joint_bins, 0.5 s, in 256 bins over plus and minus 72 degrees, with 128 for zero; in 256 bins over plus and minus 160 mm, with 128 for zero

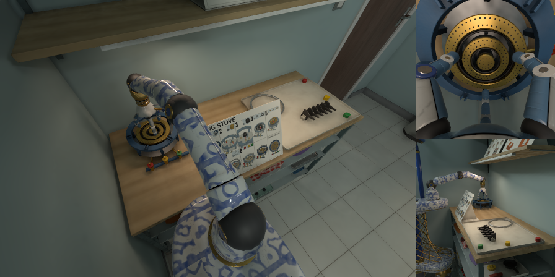R joints 1 68 27 44 -24 73 -105, 688 99 919, -2 3 -100, -54 84 3, 105, tips 0 -61 147, 52 31 147, -52 30 147. Torso joints 582. Base. Camera 7 117 1600, 55 -28 -79, -46 -89 0

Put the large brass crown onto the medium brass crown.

125 119 118 143 131 115 172 165 128 130 128 124 126 128 132 126 128 128 128 128 128
